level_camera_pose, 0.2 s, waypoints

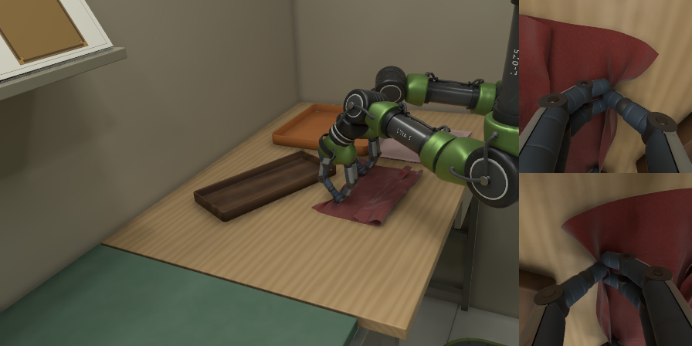R 217 569 1195, 0 100 0, 86 1 -51, 0, tips 0 -7 145, 12 5 147, -12 3 147. L 135 570 1059, 0 100 1, -86 0 51, 0, tips 0 6 145, 12 -4 147, -12 -3 147. Base. Camera 593, -4 42 90, 100 10 0
R554642549500600500586501449000t500500500i500500500m500500500 L534643515500600501414500551000t500500500i500500500m500500500 B500500500

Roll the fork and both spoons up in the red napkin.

R562635544500600500586500449000t500526484i500478488m500479488 L542635510500600500414500551000t500475485i500520489m500520488
